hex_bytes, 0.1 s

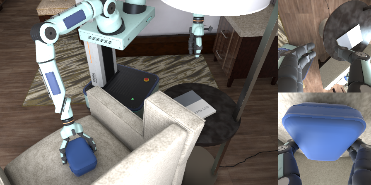R -327 1076 701, 23 86 -46, 83 7 55, 137, tips 0 -82 177, 15 75 178, -15 80 178. L 330 763 1193, 1 97 -26, 6 -26 -96, 58, tips 0 41 177, 15 -39 178, -15 -39 178. Camera 1558, 0 67 74, 100 1 0

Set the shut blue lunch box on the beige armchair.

7F57FE7A98008008000008008008008008307FB8008258008008008008008008009D6800800800800800800800800800
